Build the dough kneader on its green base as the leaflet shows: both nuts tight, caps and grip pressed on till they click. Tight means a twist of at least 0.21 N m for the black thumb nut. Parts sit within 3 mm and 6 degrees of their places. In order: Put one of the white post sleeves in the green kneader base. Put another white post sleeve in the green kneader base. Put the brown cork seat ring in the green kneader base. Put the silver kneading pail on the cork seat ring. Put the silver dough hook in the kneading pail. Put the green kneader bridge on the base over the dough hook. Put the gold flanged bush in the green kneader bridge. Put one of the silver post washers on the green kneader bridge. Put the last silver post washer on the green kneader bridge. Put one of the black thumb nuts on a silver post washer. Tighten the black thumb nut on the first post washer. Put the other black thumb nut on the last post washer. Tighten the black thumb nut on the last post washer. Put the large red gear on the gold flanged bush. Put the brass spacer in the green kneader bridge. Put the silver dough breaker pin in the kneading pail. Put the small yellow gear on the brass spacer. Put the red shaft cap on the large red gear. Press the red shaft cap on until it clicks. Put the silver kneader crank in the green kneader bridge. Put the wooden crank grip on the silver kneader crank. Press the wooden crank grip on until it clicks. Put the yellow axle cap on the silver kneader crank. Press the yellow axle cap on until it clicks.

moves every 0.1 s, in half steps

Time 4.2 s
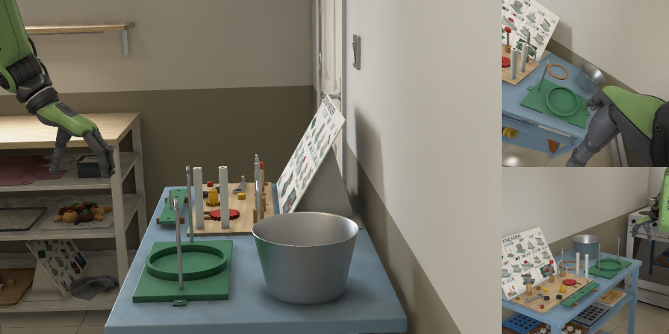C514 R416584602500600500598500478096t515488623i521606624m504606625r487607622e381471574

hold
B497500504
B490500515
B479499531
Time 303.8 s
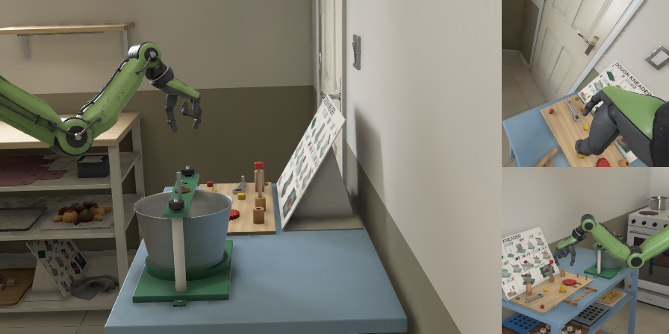C514 R455589737500600500590500543030t512516624i521578625m506544563r490542557e390584685

hold
hold
Rt500499501i500502501m500499502
Rt501492501i501510502m500495513r500500501
Rt502482501i502516501m498513545r500499503
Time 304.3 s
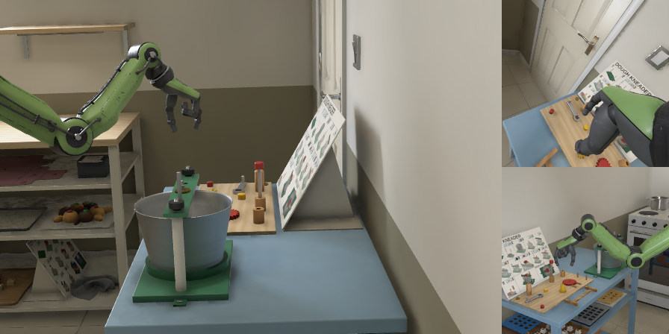C514 R455589737500600500590500543033t512514625i521581626m506542567r490542557e390584685

Rt503478500i502523499m499543558r500499505
Rt503483499i502516498m500560544r500500507
Rt502488497m502551518r500499506
Rt501494498i500503499
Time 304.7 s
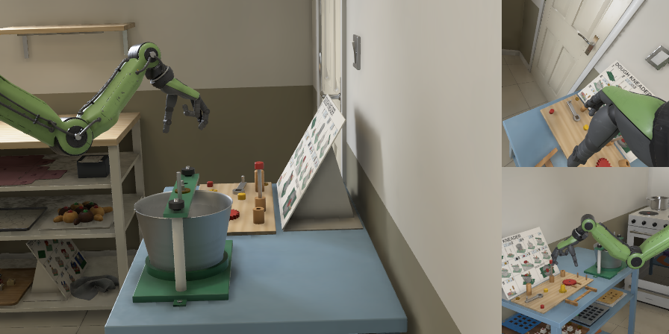C514 R455589737500600500590500543091t515492624i523601626m506595625r490541564e390584685

Rm500512500
Rt500500501i500503499m500501500r500500501
R509500489500504500500t500507502i500499500
R524500470500512500500t500522504i500492503m500490501r500501499
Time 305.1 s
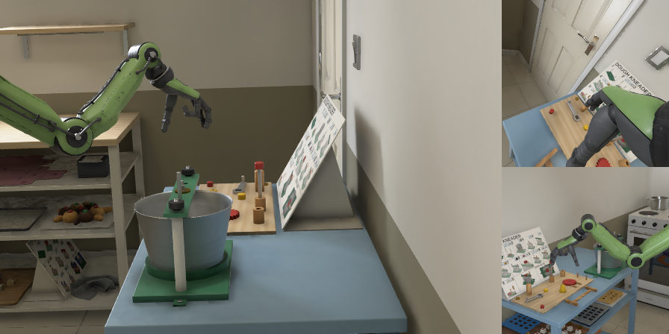C514 R455589737500600500591500542096t515489623i523603625m506603625r490540566e390583685

R539500447500522500500t500504501i500496500m500497500r500501500
R550500430500530500500t500512502i500492501m500493500r500500499
R554500419500534500500t501530500i499484502m500485499r500500498
R556498412500534500500t500502501i500498501m500496500r500499500
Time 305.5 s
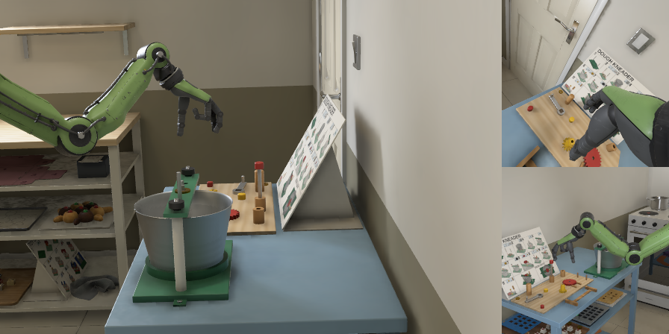C514 R465589723500600500597500524069t515509627i523593627m506593626r490540565e395582677

R551500409500534500500t500485497i501507499m500506500r500500501
R545504408500536500500i501511498
R541516410500534500500
R540532412498534499500
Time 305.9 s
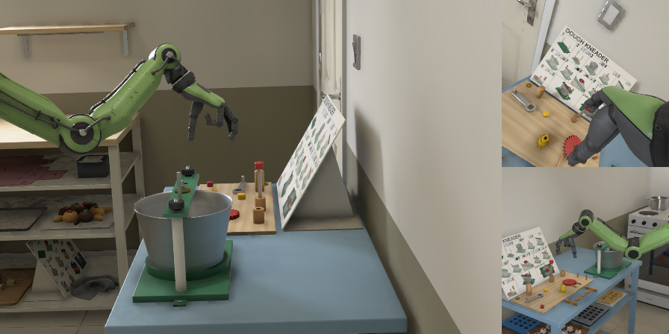C514 R475590705500600500600500499088t515496625i524599626m506599626r490540566e400580666

R532556423498528499500
R523576441500522500500
R514590464500512500500
R507598481
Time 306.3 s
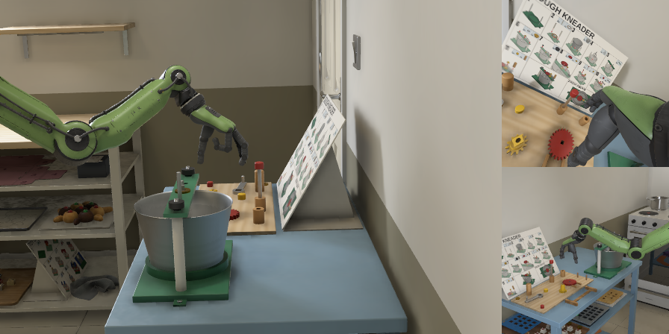C514 R480605692500600500598500482090t515494624i524599626m506599626r490540566e399583658

R503596492499498497500
R499586497501494498500
R498566499500494500500
R500546500500496500500
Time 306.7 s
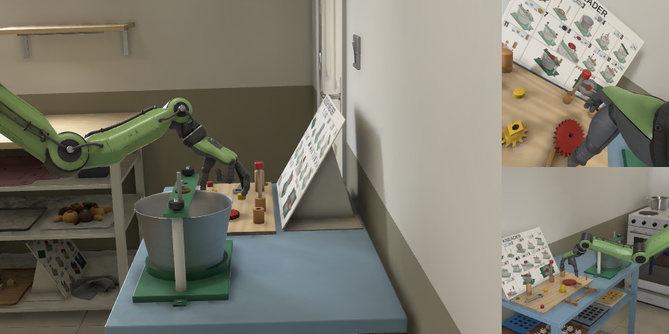C514 R481623691500600500599500485090t515494624i524599626m506599626r490540566e395588656

R500526500
R499512502
hold
hold
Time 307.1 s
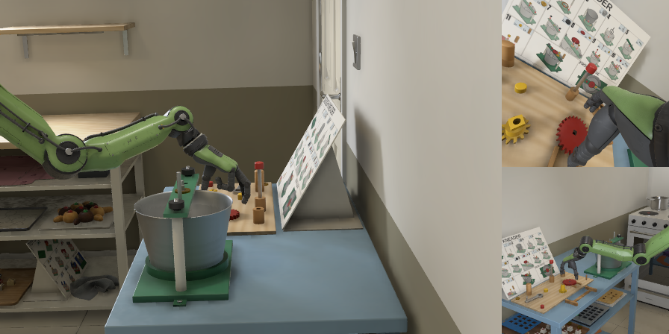C514 R481626691500600500599500486090t515494624i524599626m506599626r490540566e394589656

R500498500
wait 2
R500502500
R499520502500496500500
R497538501500494500500
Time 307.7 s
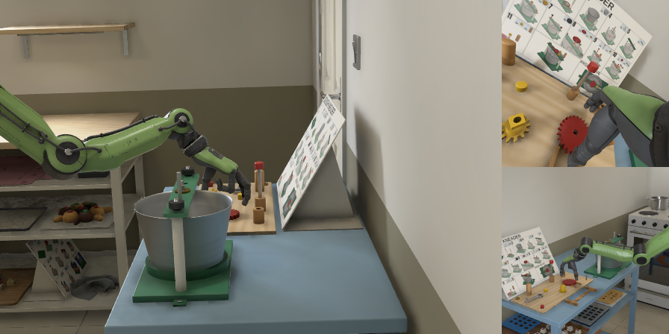C514 R481629692500600500599500488090t515494624i524599626m506599626r490540566e394590656

R497546501500494500500
R500538500500496500500
R500524500
hold
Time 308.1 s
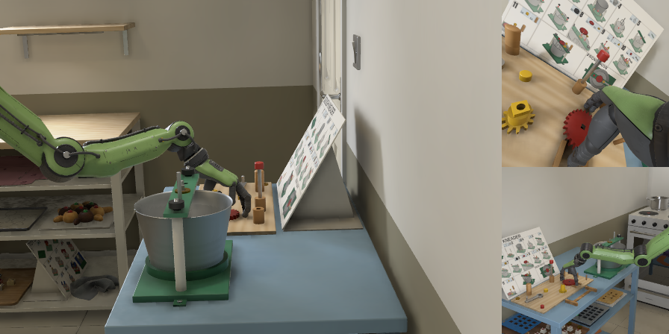C514 R481635692500600500599500490090t515494624i524599626m506599625r490540566e392591656

hold
Rt500504500i500497500m500496500
Rt500505500i500496500
Rm500495500
Rt500504500i500497500m500495500
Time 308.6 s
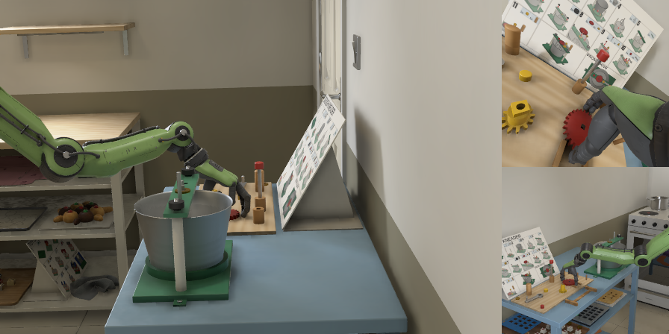C514 R481635691500600500599500490081t515499625i524595626m506596625r490540566e392591656

Rt500504500i500497500m500495500
Rt500504500i500497500m500495500
Rt500504500i500497500m500495500
Rt500504500i500497500m500495500
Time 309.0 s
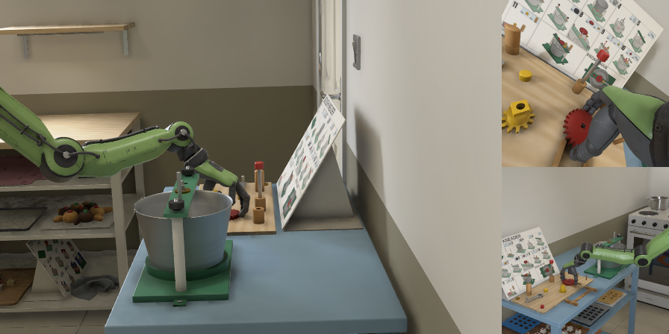C514 R481635691500600500599500490074t515503624i524592626m506591625r490540566e392591656

Rt500499500i500496500m500499500
Rt500505500i500499500m500498500
Rt500511500i500497500m500496500r500500497
Rt500517500i500496500m500493499
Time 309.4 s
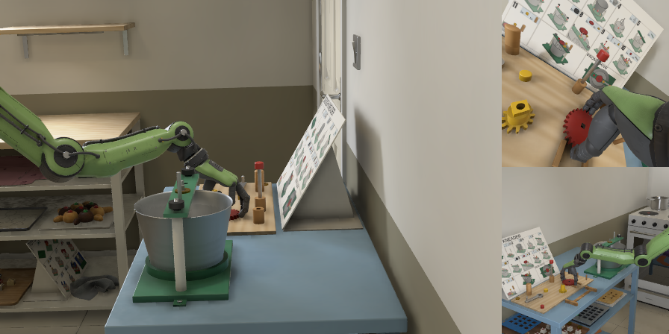C514 R481635691500600500599500490071t515505624i524592625m506590625r490541564e392591656

Rt500515500i499494500r500500497
Rt501515499i499491500m500491499r500500497
Rt501514500
Rr500500497
Rr500500497
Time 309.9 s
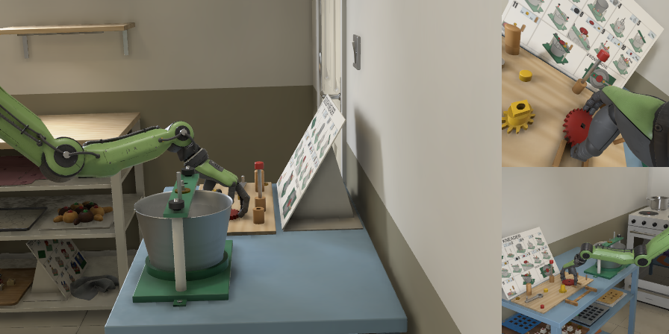C514 R481636691500600500599500490069t515505624i523591625m506589625r490541560e392591656

R500496500
R500478500500502500500t500515500r500501497
R500452500500504500500
R500424500501506498500
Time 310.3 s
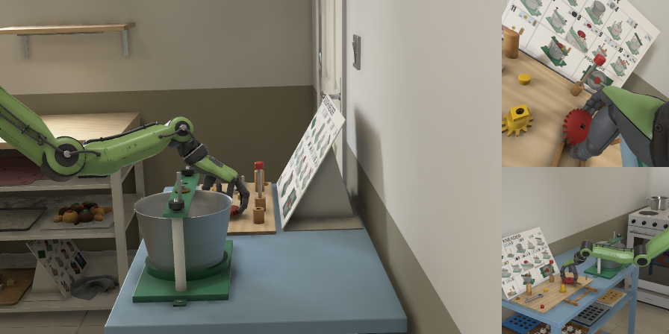C514 R481631692500600500599500488069t515505625i523590625m506589625r490541557e393590656

R500406500500508500500i500493501r500501499
R499398502500508500500
R499398502500506500500
R500398500500506500500
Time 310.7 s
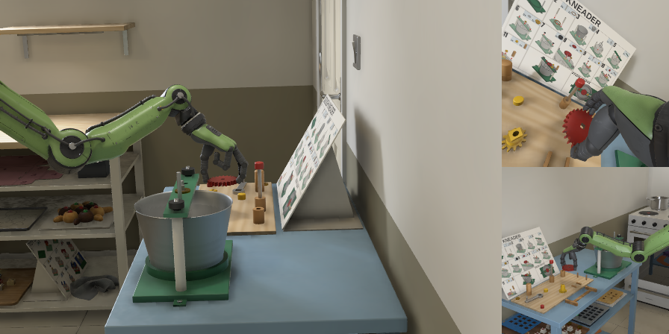C514 R480611692501600500599499483069t515505625i523590626m506589625r490542556e397586656

R500396500
R500396500
R499396502
R500400500499496502500
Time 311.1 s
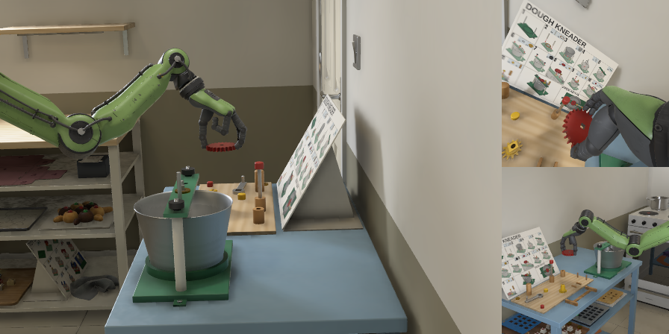C514 R480589692500600500598499481069t515505625i523590626m507589625r490542556e403577659

R500406500
R500424500500496500500
R500444500500496500500
R500470500
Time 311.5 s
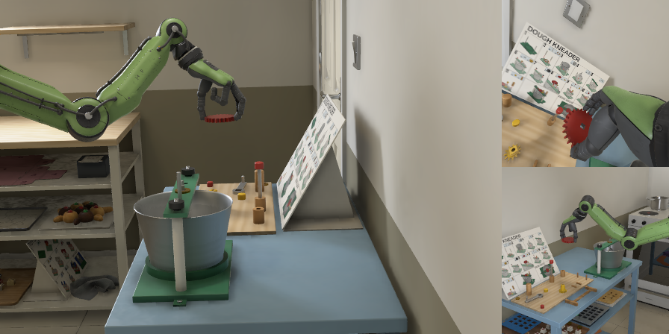C514 R480573692500600500599500485069t515505625i523590626m507589625r490542556e407569662

hold
hold
hold
B499500497
B496500487
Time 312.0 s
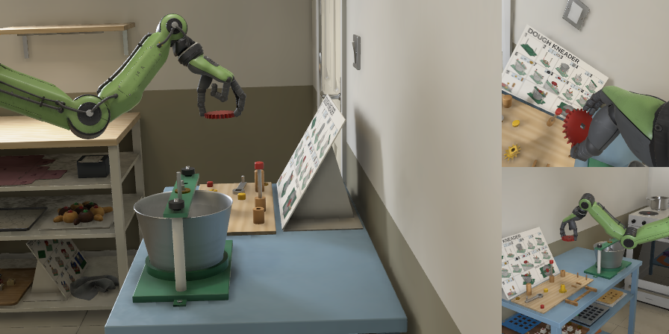C514 R481572691500600500599500485069t515505625i523590626m507589625r490542556e407568662

B491500472
R499498494 B487501457
B483501445
R498496496 B479501436
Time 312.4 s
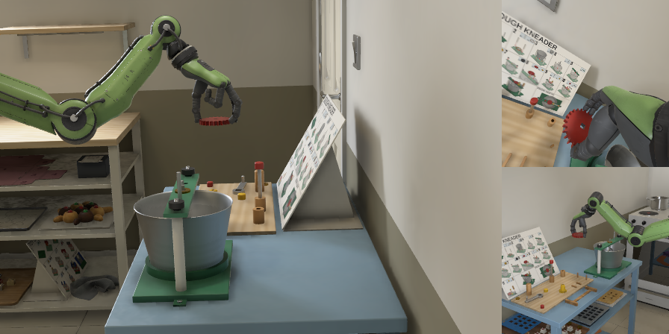C514 R478572666500600499596500473069t515505625i523590626m507589625r490542556e402568645

R497498501 B477501430
B476502425
R498498499 B476502423
B477502427
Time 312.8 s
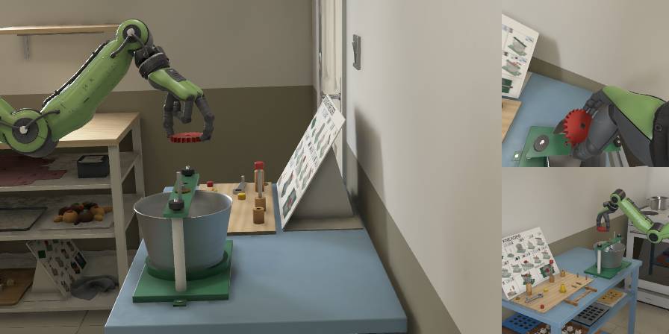C514 R464572619500600499588500453069t515505625i523590626m507589625r490542556e386568616

B479501434
B481501442
R500500504 B485501452
B489501464
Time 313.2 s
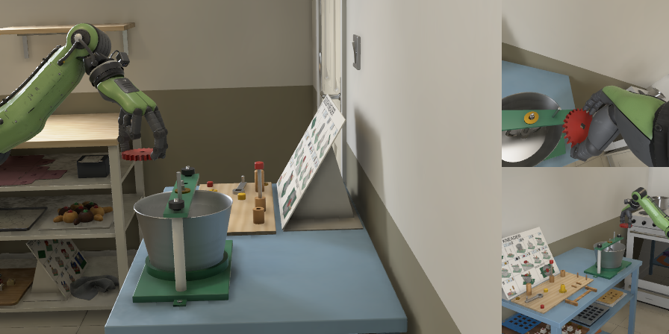C514 R446572585500600500579500439069t515505625i523590626m507589625r490542556e369568595

R501502503 B494500479
R502502504 B499500490
R504500505 B506500488
B515500474
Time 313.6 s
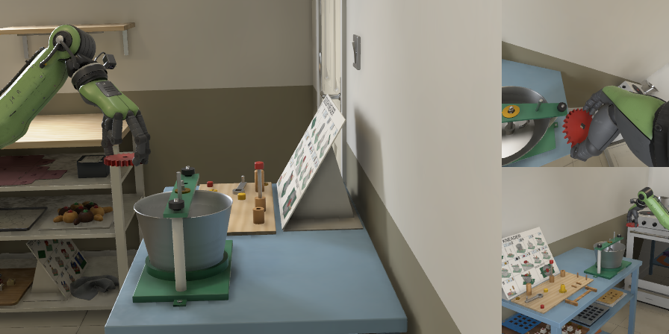C514 R442572577500600500576500435069t515505625i523590626m507589625r490542556e365568591

R501500498 B524499457
R500502496 B531499443
B537498433
R501500498 B541497426
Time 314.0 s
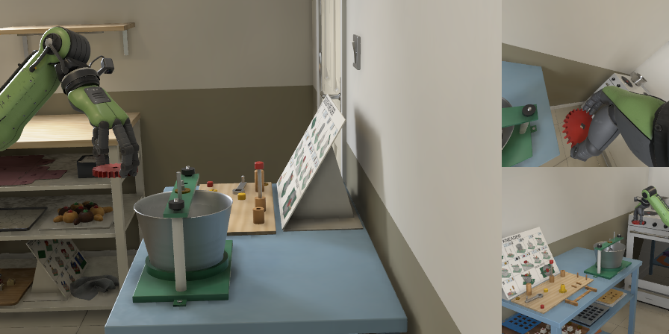C514 R440572554500600500566500425069t515505625i523590626m507589625r490542556e366568579

R499500497 B543497422
R499500497t501515499m499493500r499501500 B542497424
B541497428
B537498435
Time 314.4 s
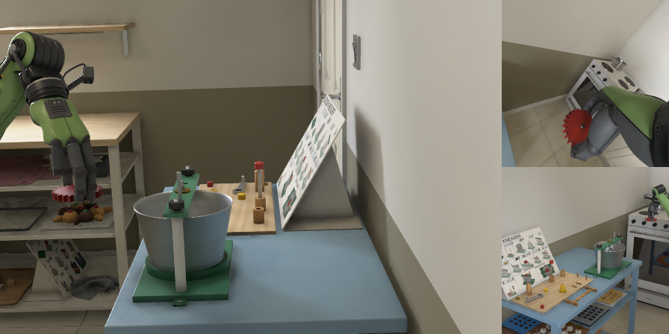C514 R431572521499600500548500412069t515506625i523591626m506589625r489543556e363568561

B530498447
B523499459
R498498503 B514499474
hold
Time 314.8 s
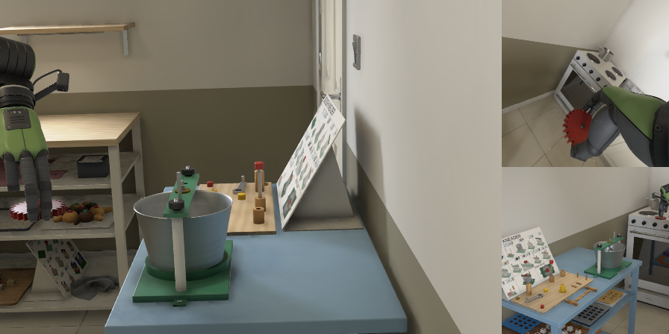C514 R422572503499600500537500407069t516506624i523591626m506589625r489543556e360568552

R501498506
hold
R499498502
hold
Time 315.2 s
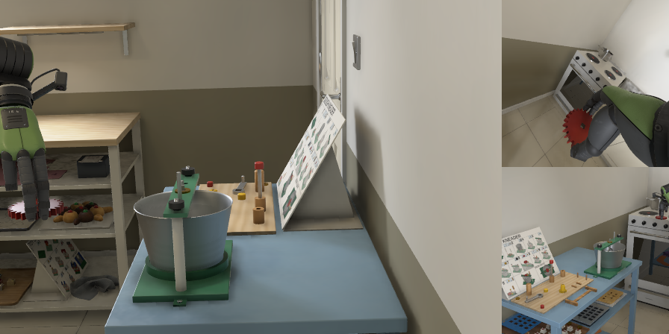C514 R422572504500600500537500407069t516506624i523591626m506589625r489543556e360568552

hold
hold
R502498504500498500500
R518498521500490500500
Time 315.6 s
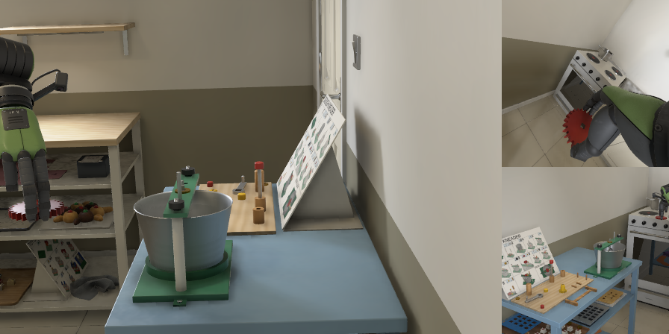C514 R422572504500600500537500407069t516506624i523591626m506589625r489543556e360568552

R537500543500482500500
R553500565500472500500
R565500580500466500500
R569498589500462500500
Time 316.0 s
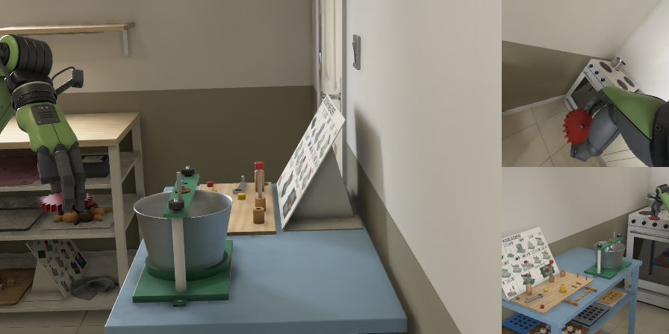C514 R432572516500600500554500416069t516506624i523591626m506589625r489543556e366570558

R566500594500462500500
R562500596500462500500
R560500600500464500500
R556498602501464498500
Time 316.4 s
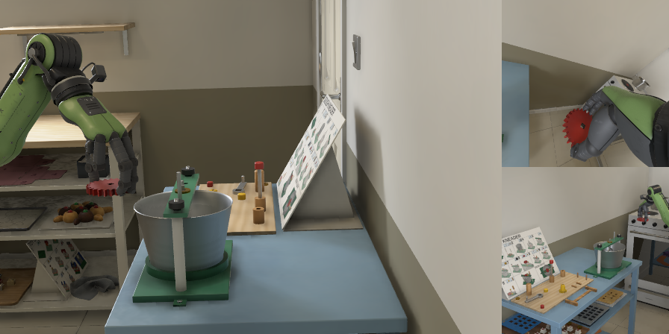C514 R445572535499600499574500433069t516506624i523591626m506589625r489543556e375572569

R552498604500464500500t499515499i500492500
R546498606500464500500
R543500608500464500500
R540500609502464501500
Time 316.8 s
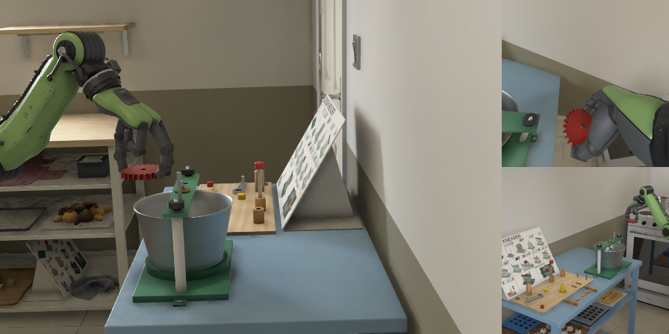C514 R455572557500600499589500455069t514505624i524590625m506589625r489543556e381573582

R536500611502464501500
R530500612500464500500
R525500613501464498500
R520500613501466498500
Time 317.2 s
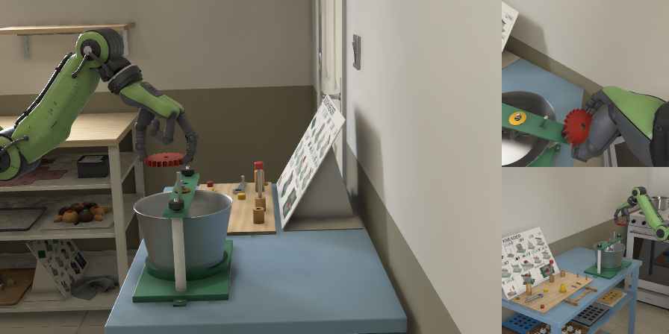C514 R461572580500600499598500480069t514505624i524590625m506589625r489543556e386573595

R516502612502464501500
R512514612502464501500
R507528604500466500500t501515500
R504550576500476500500
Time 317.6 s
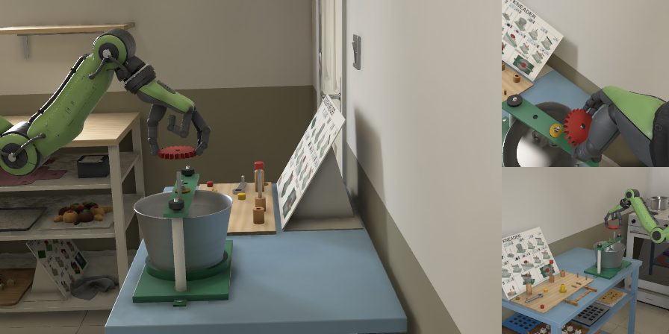C514 R464575602500600499600500505069t514505624i524590625m506589625r489543556e387574609

R501562543500486500500
R500558519500494500500
R498540506500498500500
R498520503
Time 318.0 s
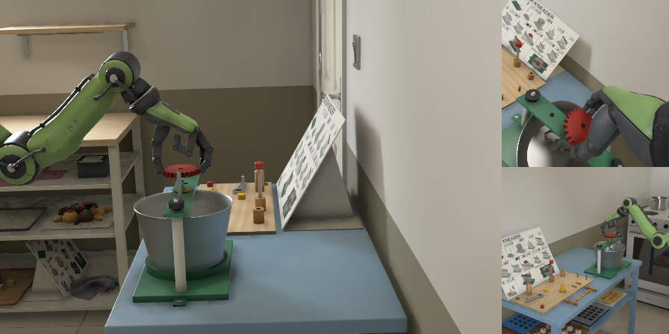C514 R464586608500600500599501512069t515505624i524590625m506589625r489543556e383580613

R499506502500500500500
hold
hold
hold
R503506499498498499500
